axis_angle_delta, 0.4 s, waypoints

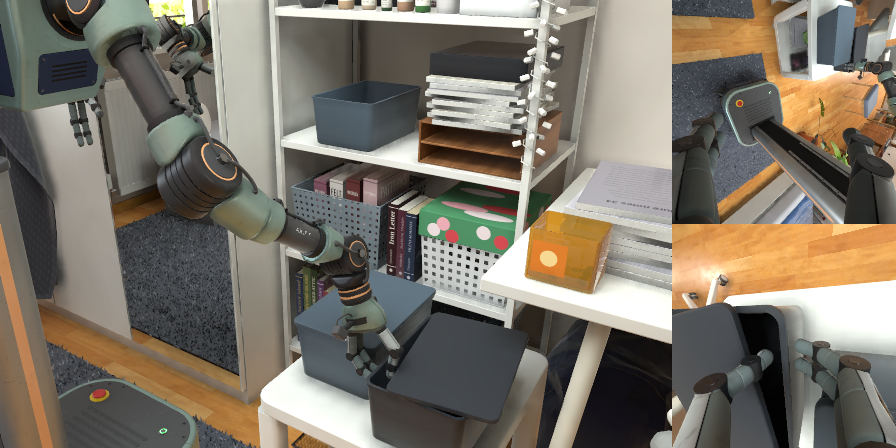R 258 -638 574, 0 -36 -93, 2 93 -36, 23, tips 0 -21 145, 12 19 147, -12 19 147. L 326 231 909, -16 -60 -79, -17 -77 62, 126, tips 0 75 145, 12 -74 147, -12 -74 147. Camera -585 -1107 1282, 76 51 -39, 56 -83 -1

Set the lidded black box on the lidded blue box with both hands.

right position: 0.0 0.4 -2.5; rotation: -1.00 0.00 0.01 1.9; gripper: 2.3; thumb: 0.0 0.0 0.0; index: 0.0 0.0 0.0; middle: 0.0 0.0 0.0
